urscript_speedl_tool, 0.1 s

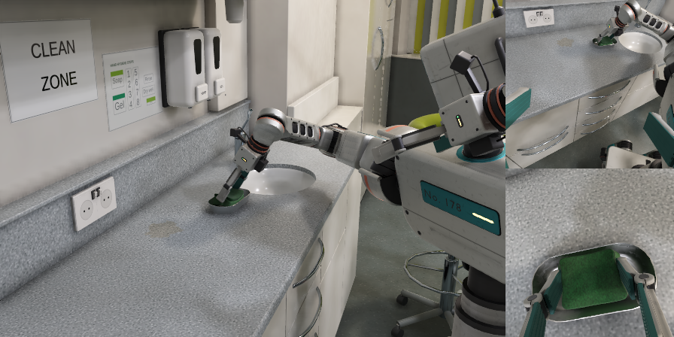R -76 544 1475, -48 85 23, 43 0 90, 74. L 263 240 848, -48 53 69, 83 4 55, 144. Camera 590, 0 30 95, 100 0 0

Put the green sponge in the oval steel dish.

speedl(in_tool([-0.008, 0.002, 0.016, 0.00, 0.00, 0.00]), a=5) # right
rq_move(127) # right
speedl(in_tool([0.000, 0.000, 0.000, 0.00, 0.00, 0.00]), a=5) # left
rq_move(0) # left
